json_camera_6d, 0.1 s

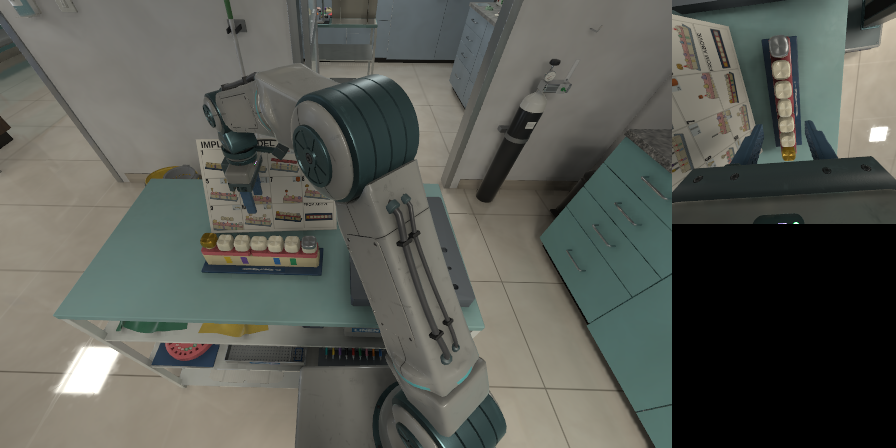R -197 -60 685, 0 67 74, -3 74 -67, 54. Base. Camera 735, 0 -66 -75
{"arm": {"position": [-0.197, -0.060, 0.685], "rotation": [0.999, 0.027, -0.020, -0.033, 0.743, -0.668], "gripper": 0.054}, "base": [0.000, 0.000, 0.000]}

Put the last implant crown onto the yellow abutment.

{"arm": {"position": [-0.178, -0.069, 0.675], "rotation": [0.999, 0.024, -0.023, -0.033, 0.741, -0.671], "gripper": 0.054}, "base": [0.000, 0.000, 0.000]}
